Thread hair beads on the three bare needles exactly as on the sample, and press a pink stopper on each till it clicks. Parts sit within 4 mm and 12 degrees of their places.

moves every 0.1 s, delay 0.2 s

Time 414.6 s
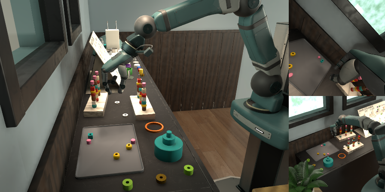C523 R474576435501600501402501479010t515529624i515564626m506543574e588504463

R473532470500497500500
R474532471500496500500
R477531474500497501500
R481529478499498501500
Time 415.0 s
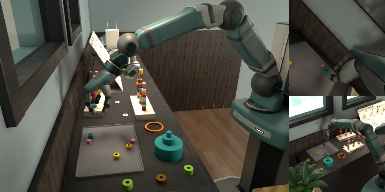C523 R462589422501600500404501473010t515529624i515564626m506543574e573514456

R488525486
R494521493500499501500
R498511498
hold
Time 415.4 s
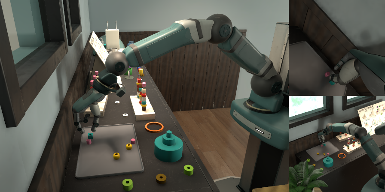C523 R455602414501600500404501471010t515529624i515564626m506543574e563525451

R500500500
hold
R500501500
R501505500
R501510499
